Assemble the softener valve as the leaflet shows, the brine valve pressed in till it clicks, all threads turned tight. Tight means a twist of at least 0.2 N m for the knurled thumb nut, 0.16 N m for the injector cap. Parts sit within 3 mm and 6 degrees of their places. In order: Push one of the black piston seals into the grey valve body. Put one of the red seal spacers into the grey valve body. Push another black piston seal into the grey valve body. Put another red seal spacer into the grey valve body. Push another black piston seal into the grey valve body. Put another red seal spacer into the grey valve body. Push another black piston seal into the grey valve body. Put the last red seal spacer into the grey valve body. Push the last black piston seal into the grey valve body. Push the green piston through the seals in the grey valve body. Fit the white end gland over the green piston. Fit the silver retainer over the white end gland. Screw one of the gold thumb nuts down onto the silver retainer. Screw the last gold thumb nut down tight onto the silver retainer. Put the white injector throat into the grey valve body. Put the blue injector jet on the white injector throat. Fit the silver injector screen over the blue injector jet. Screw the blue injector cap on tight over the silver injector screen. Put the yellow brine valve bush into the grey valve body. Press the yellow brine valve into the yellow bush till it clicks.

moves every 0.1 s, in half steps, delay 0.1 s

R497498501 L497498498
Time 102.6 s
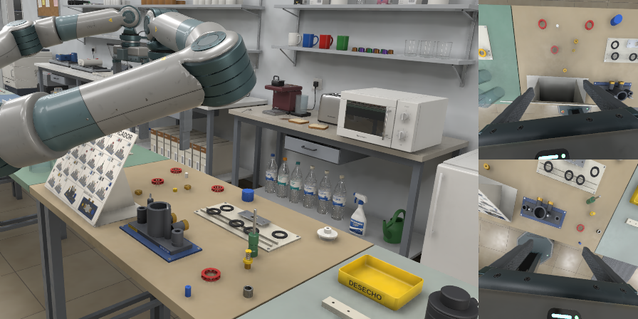C515 R455565512500600500579500439128e489512435 L408560636500600500579500439128e327513617

hold
L497500498
R497500498e503494502 Le503498502
Re505490503 Le502494504
Re506484502 Le500488507
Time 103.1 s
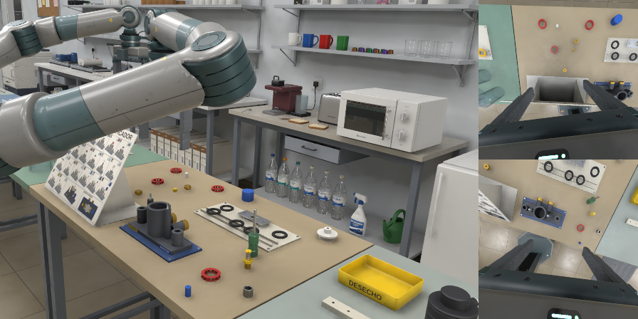C515 R455565512500600500579500439128e489512435 L408560636500600500579500439128e327513617

Re507482504 Le500488507
Re507480504 L497500501e499484509
Re507478504 Le499482509
Re507474504 Le499480509
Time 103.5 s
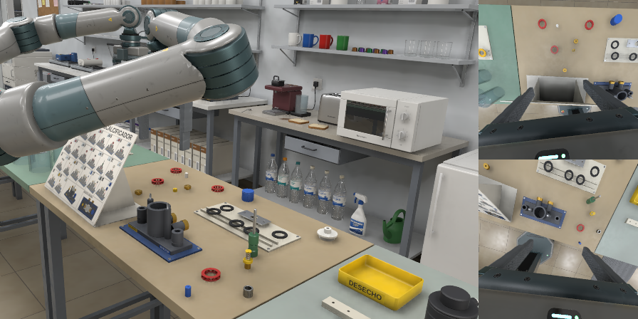C515 R455565512500600500579500439128e489509435 L408560636500600500579500439128e326510618

Re507472504 Le499480509
Re508472505 Le499480509
Re508472505 Le499478509
Re508472505 Le499476509
